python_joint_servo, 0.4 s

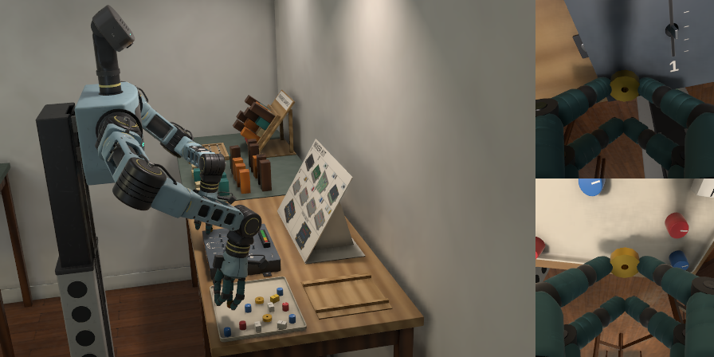R joints 62 83 -96 109 -100 75 -71, 297 -412 64, -28 -4 -96, 15 -99 0, 18, tips 19 -17 131, 19 17 131, -19 7 127, -19 -6 127. L joints 38 31 -75 114 55 -99 152, 285 72 62, -20 5 -98, -26 -97 0, 18, tips 19 17 131, 19 -17 131, -19 -7 127, -19 6 127. Torso joints 830. Base. Camera 181 -1826 902, 16 93 -34, 98 -18 -4
right.servo_j([1.085, 1.457, -1.681, 1.900, -1.737, 1.308, -1.246])
right.gripper.move(0.018)
right.move_thumb(0.019, -0.017, 0.131)
right.move_index(0.019, 0.017, 0.131)
right.move_middle(-0.019, 0.007, 0.127)
right.move_ring(-0.019, -0.006, 0.127)
left.servo_j([0.666, 0.538, -1.304, 1.991, 0.960, -1.733, 2.649])
left.gripper.move(0.018)
left.move_thumb(0.019, 0.017, 0.131)
left.move_index(0.019, -0.017, 0.131)
left.move_middle(-0.019, -0.007, 0.127)
left.move_ring(-0.019, 0.006, 0.127)
torso.move(0.830)
base.move(0.000, 0.000, 0.000)

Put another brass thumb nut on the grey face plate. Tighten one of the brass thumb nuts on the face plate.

right.servo_j([1.255, 1.187, -1.754, 1.989, -1.921, 1.485, -1.651])
right.gripper.move(0.003)
right.move_thumb(0.019, -0.007, 0.128)
right.move_index(0.019, 0.003, 0.126)
right.move_middle(-0.019, 0.003, 0.126)
right.move_ring(-0.019, -0.003, 0.126)
left.servo_j([0.666, 0.539, -1.304, 1.992, 0.960, -1.733, 2.649])
left.gripper.move(0.003)
left.move_thumb(0.019, 0.006, 0.128)
left.move_index(0.019, -0.004, 0.126)
left.move_middle(-0.019, -0.004, 0.126)
left.move_ring(-0.019, 0.002, 0.126)
